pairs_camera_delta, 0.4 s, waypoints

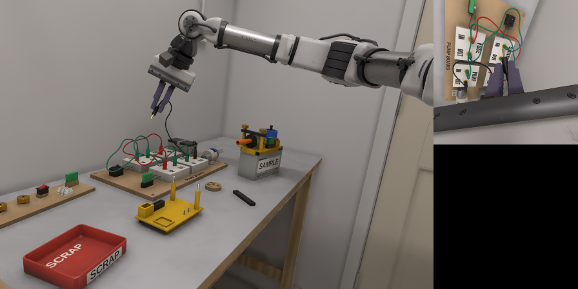R -157 -103 764, -46 83 32, -89 -44 -15, 10. Base. Camera 1079, 10 -97 -23

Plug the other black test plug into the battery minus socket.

position x=+17 y=-34 z=+93 rotation rx=+24.0 ry=-15.4 rz=-3.5 grip=-10 | base forward=+0 left=+0 turn_left=+0.0
